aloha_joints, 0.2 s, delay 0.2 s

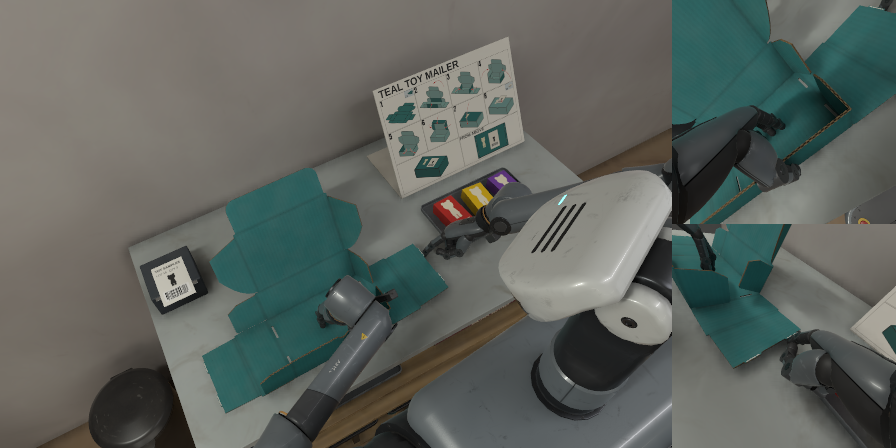R joints 30 77 -71 103 86 -22 7, 457 -298 16, -26 22 -94, 90 41 -16, 0, tips 34 82 88, 31 123 114, 6 40 64, -13 38 59. L joints 25 28 -64 104 17 -82 64, 439 24 37, -31 7 -95, -94 8 32, 67, tips 21 -24 123, 29 -107 123, 6 -109 124, -18 -107 121. Torso joints 743. Base. Camera -2 252 1074, 54 -28 -79, -54 -84 -7
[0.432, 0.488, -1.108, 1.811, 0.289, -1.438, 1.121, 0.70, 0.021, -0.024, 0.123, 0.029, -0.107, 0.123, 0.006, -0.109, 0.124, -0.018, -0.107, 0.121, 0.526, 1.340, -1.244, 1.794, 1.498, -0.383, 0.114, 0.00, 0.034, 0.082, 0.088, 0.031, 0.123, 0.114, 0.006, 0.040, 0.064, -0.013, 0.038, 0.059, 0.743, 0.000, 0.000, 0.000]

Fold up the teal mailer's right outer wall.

[0.443, 0.473, -1.101, 1.765, 0.355, -1.431, 1.087, 0.55, 0.022, -0.030, 0.123, 0.029, -0.107, 0.123, 0.006, -0.113, 0.124, -0.018, -0.107, 0.121, 0.526, 1.340, -1.213, 1.795, 1.628, -0.397, -0.010, 0.00, 0.034, 0.082, 0.088, 0.031, 0.125, 0.113, 0.006, 0.040, 0.065, -0.013, 0.037, 0.060, 0.742, 0.000, 0.000, 0.001]
